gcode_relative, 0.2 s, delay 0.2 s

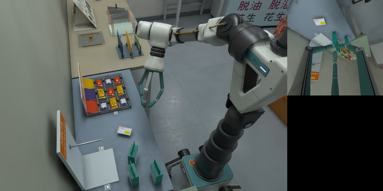R 416 -98 241, 32 48 -82, -49 82 29, 19, tips 0 -16 200, 14 8 200, -14 7 200. Camera 560 419 886, -17 -65 -74, -97 24 1

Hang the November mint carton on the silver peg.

G91 G1 X4.6 Y46.0 Z-10.0 A-6.5 B3.9 C1.7 S18.5
